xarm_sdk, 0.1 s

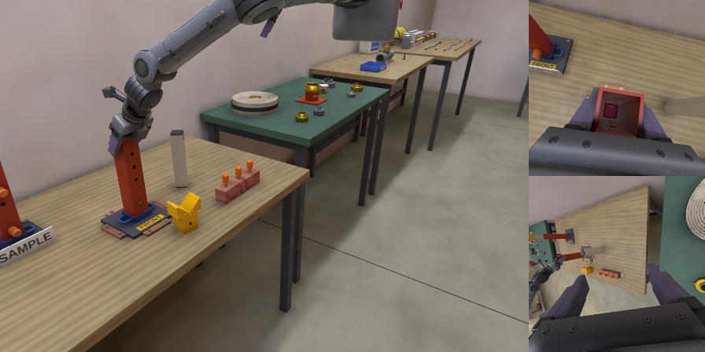R 422 -228 480, 31 53 -79, -10 -81 -58, 94. L 579 502 232, 55 -17 -82, -29 -96 0, 54. Base. Camera -74 1306 629, 26 -85 -45, -95 -30 1
right.set_servo_cartesian([422.0, -227.9, 479.8, -143.6, -11.3, -15.5])
right.set_gripper_position(850)
left.set_servo_cartesian([579.5, 501.7, 231.5, 179.9, -35.3, -16.9])
left.set_gripper_position(488)
base.move(0.0, 0.0, 0.0)

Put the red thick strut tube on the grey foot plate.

right.set_servo_cartesian([422.0, -227.7, 479.9, -143.6, -11.3, -15.5])
left.set_servo_cartesian([579.5, 501.7, 223.5, 180.0, -35.3, -17.0])
left.set_gripper_position(399)
base.move(0.0, -0.1, 0.0)
